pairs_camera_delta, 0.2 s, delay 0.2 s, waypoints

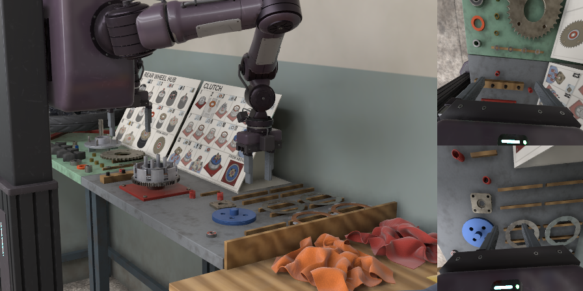R 103 81 1655, 0 98 21, 84 -11 53, 50. L -273 -48 2004, 1 98 21, 84 -12 54, 110. Base. Camera 508, 0 -98 -21

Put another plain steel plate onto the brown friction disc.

R: position x=+58 y=+31 z=-26 rotation rx=+0.1 ry=-0.2 rz=-0.1 | L: position x=+0 y=+0 z=+0 rotation rx=+0.0 ry=-0.1 rz=+0.0 | base forward=+0 left=+0 turn_left=-0.1
